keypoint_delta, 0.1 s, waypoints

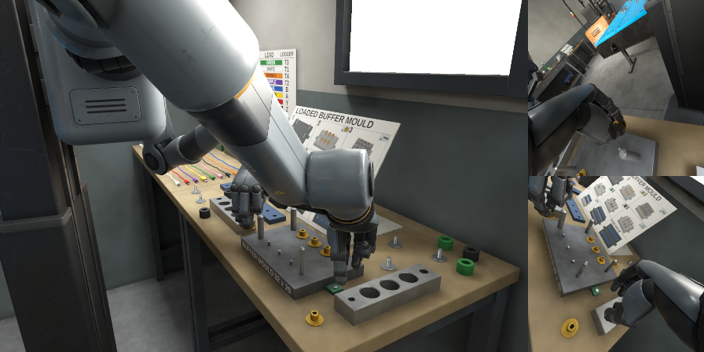R 126 331 532, 2 100 3, 44 -4 90, 32, tips 17 22 123, 26 71 124, 6 71 124, -13 40 66. L -44 318 706, 0 100 -4, 34 3 94, 4, tips 17 -36 123, 24 -56 124, 6 -58 124, -13 -42 57. Base. Camera 409, -1 30 95, 100 3 0

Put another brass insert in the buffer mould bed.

R478506481497501495500501504t500500500i500500500m500500500r500501499 L523496501498501494499500503t501490497i500503499m500506497r500500500 B501500500
